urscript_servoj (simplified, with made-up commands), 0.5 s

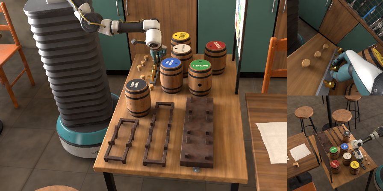R joints 27 25 60 59 -87 -87, 470 -342 39, 0 0 -100, 28 96 0, 9, tips 16 34 124, 24 58 125, 6 58 125, -10 40 61, -20 39 55. Torso joints 427. Base. Camera 345 -1784 918, 2 80 -60, 99 -10 -10
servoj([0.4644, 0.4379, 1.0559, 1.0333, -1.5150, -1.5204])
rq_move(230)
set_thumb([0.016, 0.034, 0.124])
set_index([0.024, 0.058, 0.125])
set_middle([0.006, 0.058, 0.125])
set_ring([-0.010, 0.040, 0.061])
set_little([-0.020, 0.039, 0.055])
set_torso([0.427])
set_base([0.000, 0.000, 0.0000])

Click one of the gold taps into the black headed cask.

servoj([0.4197, 0.4823, 1.2270, 1.0684, -1.5632, -1.3755])
rq_move(255)
set_thumb([0.016, 0.045, 0.120])
set_index([0.022, 0.052, 0.123])
set_middle([0.006, 0.052, 0.123])
set_ring([-0.010, 0.041, 0.057])
set_little([-0.021, 0.040, 0.052])
